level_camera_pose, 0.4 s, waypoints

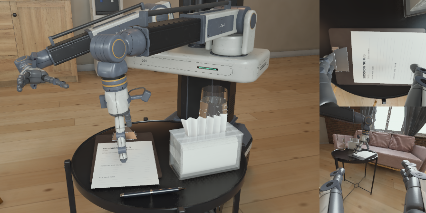R -389 311 1018, 56 7 -83, -81 -18 -56, 126, tips 0 -75 146, 12 74 147, -12 74 147. L -91 377 739, 11 99 3, 8 2 -100, 126, tips 0 90 135, 12 -91 136, -12 -93 135. Camera 925, 0 36 93, 100 0 0
R403578505556507417419482444126t500500500i500500500m500500500 L477594435511599503508502400126t500500500i500500500m500500500

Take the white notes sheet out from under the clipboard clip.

L478591424501600498512498401125t500507496i500495496m500496497
